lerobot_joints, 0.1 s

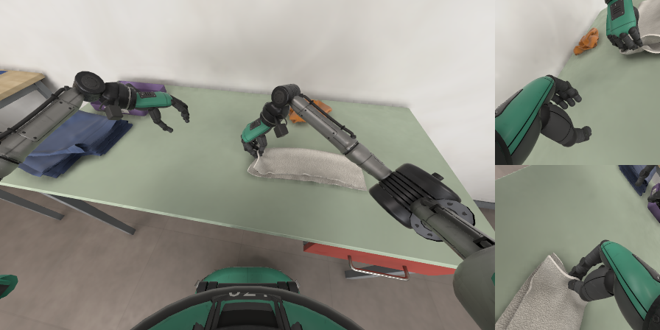R joints 59 22 -52 83 68 -84 -41, 514 -32 850, -1 -20 -98, 7 98 -20, 0, tips 15 37 124, 22 50 126, 8 49 125, -12 47 122, -27 49 109. L joints 53 56 -40 88 99 -58 -42, 578 235 929, 14 -21 -97, -56 79 -25, 47, tips 15 -16 124, 21 -78 126, 4 -78 125, -12 -79 121, -28 -80 109. Torso joints 244. Base. Head 0 46. Camera 133 0 1288, 60 0 -80, 0 -100 0
{"right_j1.pos": 58.8, "right_j2.pos": 21.5, "right_j3.pos": -51.6, "right_j4.pos": 83.0, "right_j5.pos": 67.9, "right_j6.pos": -84.1, "right_j7.pos": -40.5, "right_grip.pos": 0, "right_thumb_x.pos": 15.3, "right_thumb_y.pos": 36.6, "right_thumb_z.pos": 124.4, "right_index_x.pos": 22.0, "right_index_y.pos": 50.2, "right_index_z.pos": 125.7, "right_middle_x.pos": 7.7, "right_middle_y.pos": 49.3, "right_middle_z.pos": 124.6, "right_ring_x.pos": -12.3, "right_ring_y.pos": 46.6, "right_ring_z.pos": 121.5, "right_little_x.pos": -27.1, "right_little_y.pos": 49.0, "right_little_z.pos": 109.3, "left_j1.pos": 52.8, "left_j2.pos": 56.0, "left_j3.pos": -40.4, "left_j4.pos": 88.3, "left_j5.pos": 98.6, "left_j6.pos": -57.7, "left_j7.pos": -42.0, "left_grip.pos": 49, "left_thumb_x.pos": 15.2, "left_thumb_y.pos": -15.9, "left_thumb_z.pos": 124.4, "left_index_x.pos": 20.8, "left_index_y.pos": -77.7, "left_index_z.pos": 125.6, "left_middle_x.pos": 3.9, "left_middle_y.pos": -77.6, "left_middle_z.pos": 125.3, "left_ring_x.pos": -12.2, "left_ring_y.pos": -78.7, "left_ring_z.pos": 121.2, "left_little_x.pos": -28.0, "left_little_y.pos": -80.3, "left_little_z.pos": 109.3, "t1.pos": 243.8, "forward.pos": 0.0, "left.pos": 0.0, "turn_left.pos": 0.0, "pan.pos": 0.0, "tilt.pos": 45.7}

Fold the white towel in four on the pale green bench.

{"right_j1.pos": 59.0, "right_j2.pos": 24.3, "right_j3.pos": -50.0, "right_j4.pos": 85.7, "right_j5.pos": 71.5, "right_j6.pos": -83.9, "right_j7.pos": -40.3, "right_grip.pos": 0, "right_thumb_x.pos": 21.3, "right_thumb_y.pos": 79.9, "right_thumb_z.pos": 98.4, "right_index_x.pos": 17.9, "right_index_y.pos": 24.5, "right_index_z.pos": 111.7, "right_middle_x.pos": 4.8, "right_middle_y.pos": 38.3, "right_middle_z.pos": 118.4, "right_ring_x.pos": -12.3, "right_ring_y.pos": 46.5, "right_ring_z.pos": 121.5, "right_little_x.pos": -27.5, "right_little_y.pos": 49.4, "right_little_z.pos": 109.2, "left_j1.pos": 52.7, "left_j2.pos": 55.9, "left_j3.pos": -40.5, "left_j4.pos": 88.2, "left_j5.pos": 98.6, "left_j6.pos": -57.6, "left_j7.pos": -42.1, "left_grip.pos": 49, "left_thumb_x.pos": 15.2, "left_thumb_y.pos": -16.3, "left_thumb_z.pos": 124.3, "left_index_x.pos": 21.0, "left_index_y.pos": -78.3, "left_index_z.pos": 125.8, "left_middle_x.pos": 3.9, "left_middle_y.pos": -77.6, "left_middle_z.pos": 125.3, "left_ring_x.pos": -12.1, "left_ring_y.pos": -78.7, "left_ring_z.pos": 121.2, "left_little_x.pos": -27.9, "left_little_y.pos": -80.3, "left_little_z.pos": 109.3, "t1.pos": 244.6, "forward.pos": 0.0, "left.pos": 0.0, "turn_left.pos": 0.0, "pan.pos": 0.0, "tilt.pos": 45.7}
